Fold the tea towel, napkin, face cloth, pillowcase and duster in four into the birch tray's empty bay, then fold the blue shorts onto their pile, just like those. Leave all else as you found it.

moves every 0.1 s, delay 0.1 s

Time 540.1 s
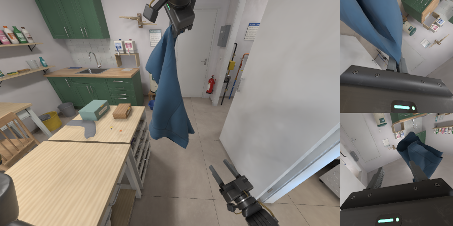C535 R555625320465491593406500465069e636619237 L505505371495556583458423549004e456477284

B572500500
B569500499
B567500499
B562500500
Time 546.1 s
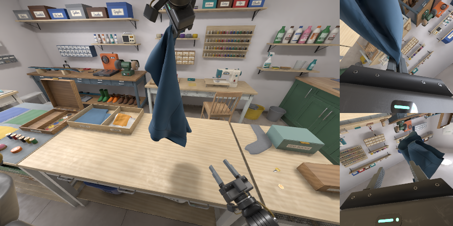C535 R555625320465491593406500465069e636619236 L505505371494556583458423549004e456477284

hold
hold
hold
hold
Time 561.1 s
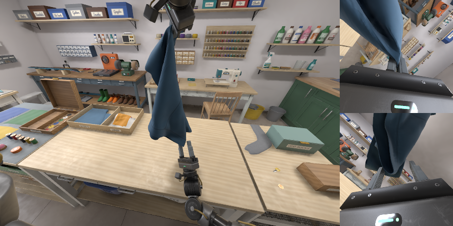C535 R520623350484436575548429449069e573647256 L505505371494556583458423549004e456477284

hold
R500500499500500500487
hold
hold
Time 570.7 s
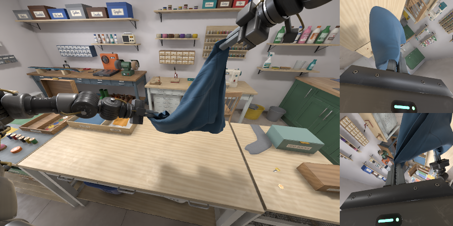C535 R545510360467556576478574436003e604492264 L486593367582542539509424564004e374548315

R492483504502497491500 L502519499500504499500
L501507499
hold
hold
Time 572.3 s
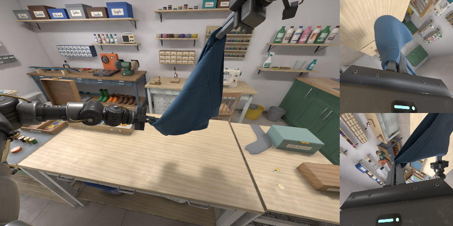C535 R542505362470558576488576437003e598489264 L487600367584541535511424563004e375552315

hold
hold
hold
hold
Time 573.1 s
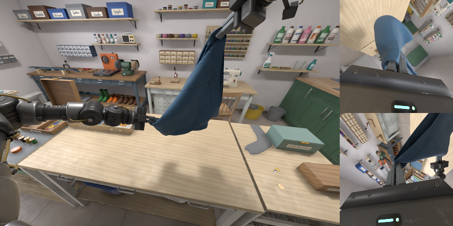C535 R542505362470558576488576437003e598489264 L487600367584541535511424563004e375552316

hold
L500500500
hold
L500499500501500501515
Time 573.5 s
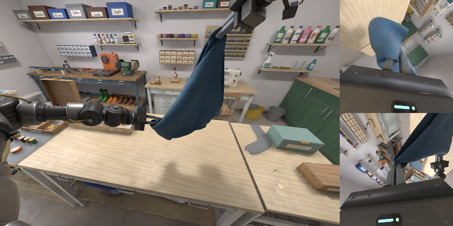C535 R542505362470558576488576437003e598489264 L487600367584541535511424564015e375552316

hold
L501500499500500500500
hold
L500500499500500500515
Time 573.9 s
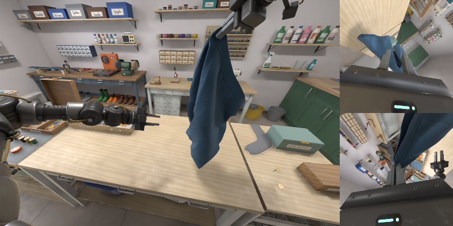C535 R542505362470558576488576437003e598489264 L487600367584541535511423563030e375552316

hold
hold
L500499500
L498499500499500499508
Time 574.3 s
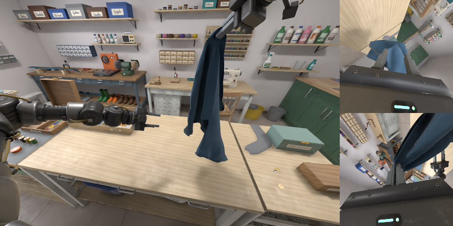C535 R542505362470558576488576437003e598489264 L487600366584541535512423563045e375552316

L490500499498502498500
L482502497496504497508
L477502496495505496500
L478502496495505496509
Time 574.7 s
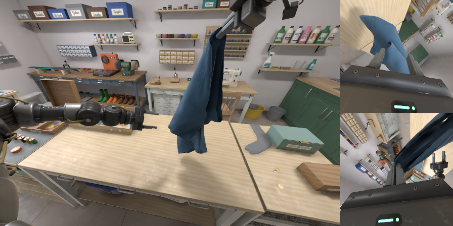C535 R542505362470558576488576437003e598489264 L482601366586540530512425566061e370554312

L478502497495505496500e490502489
L481502498496505497500
L489500498
hold
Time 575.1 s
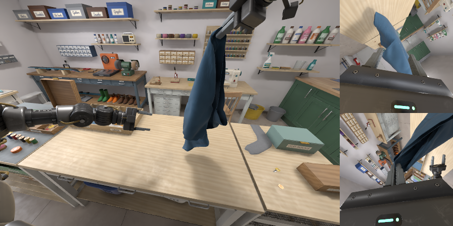C535 R542505362470558576488576437003e598489264 L475601365590538523512429569070e368554309

hold
hold
hold
L500500500
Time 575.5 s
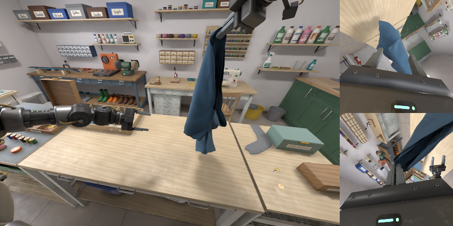C535 R542505362470558576488576437003e598489264 L474601365590538522513429569070e367554308

hold
hold
hold
hold
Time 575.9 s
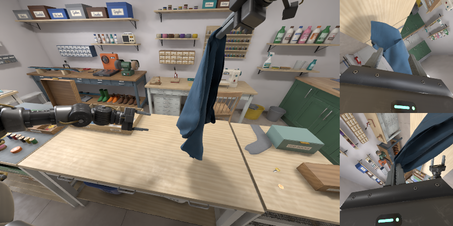C535 R542505362470558576488576437003e598489264 L474601365590538522513429569070e367554308

hold
hold
hold
hold
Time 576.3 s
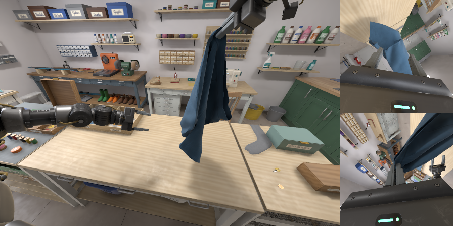C535 R542505362470558576488576437003e598489264 L474602365590538522513429569070e367554308

hold
hold
hold
hold
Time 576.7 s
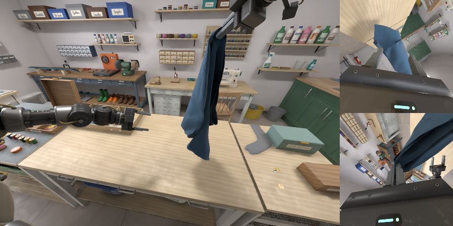C535 R542505362470558576488576437003e598489264 L474602365590538522513429569070e367554308

hold
hold
hold
hold
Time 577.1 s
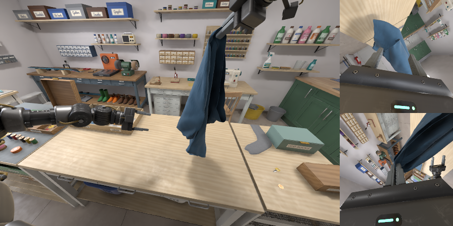C535 R542505362470558576488576437003e598489264 L474602365590538522513429569070e367554308

hold
hold
hold
hold
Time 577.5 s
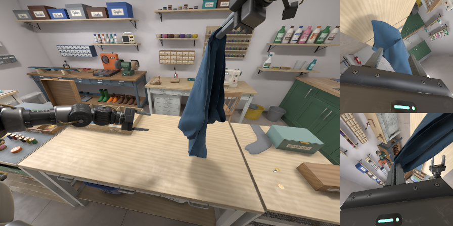C535 R542505362470558576488576437003e598489264 L474602365590538522513429569070e367554308

hold
hold
hold
hold
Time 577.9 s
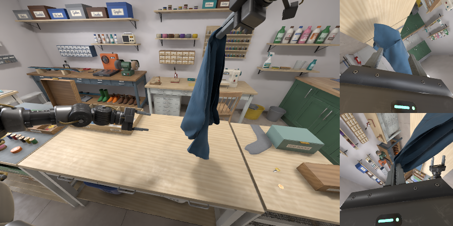C535 R542505362470558576488576437003e598489264 L474602365590538522513429569070e367554308

hold
hold
hold
hold
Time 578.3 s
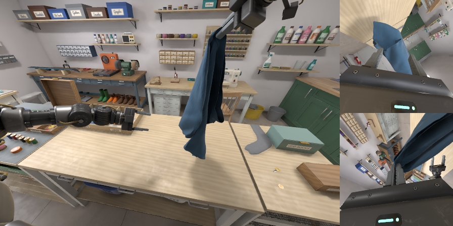C535 R542505362470558576488576437003e598489264 L474602365590538522513429569070e367554308

hold
hold
hold
hold
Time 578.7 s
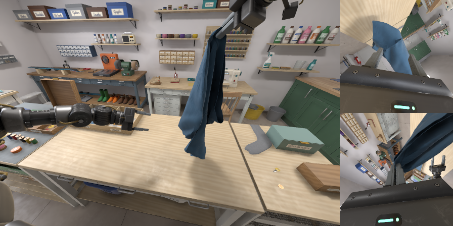C535 R542505362470558576488576437003e598489264 L474602365590538522513429569070e367554308

hold
hold
hold
hold
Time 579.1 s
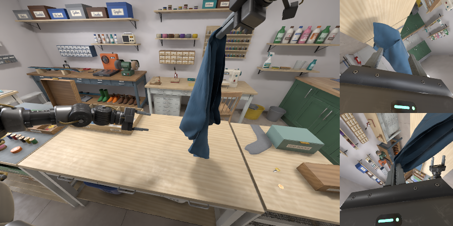C535 R542505362470558576488576437003e598489264 L474602365590538522513429569070e367554308

hold
hold
hold
hold
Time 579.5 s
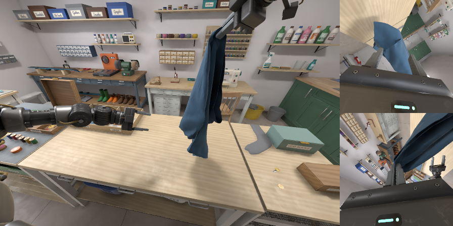C535 R542505362470558576488576437003e598489264 L474602365590538522513429569070e367554308

hold
hold
hold
hold
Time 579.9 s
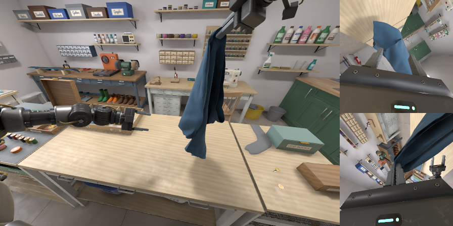C535 R542505362470558576488576437003e598489264 L474602365590538522513429569070e367554308

hold
hold
hold
hold
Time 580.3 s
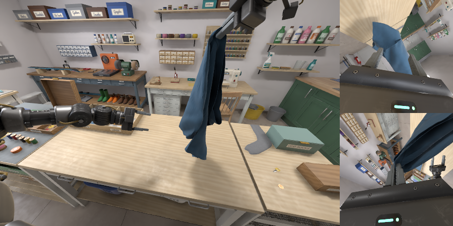C535 R542505362470558576488576437003e598489264 L474602365590538522513429569070e367554308

hold
hold
hold
hold
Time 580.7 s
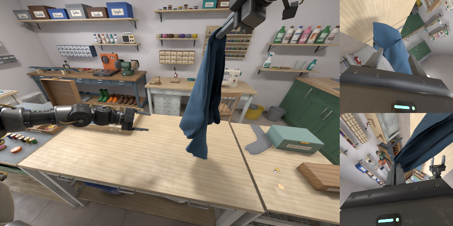C535 R542505362470558576488576437003e598489264 L474602365590538522513429569070e367554308

hold
hold
hold
hold
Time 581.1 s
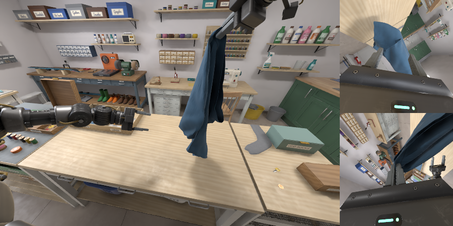C535 R542505362470558576488576437003e598489264 L474602365590538522513429569070e367554308

hold
hold
hold
hold
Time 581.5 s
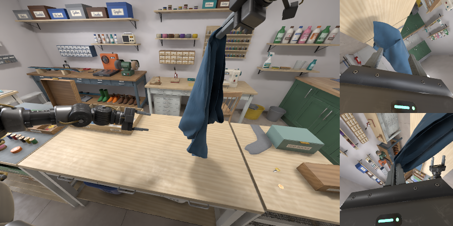C535 R542505362470558576488576437003e598489264 L474602365590538522513429569070e367554308

hold
hold
hold
hold
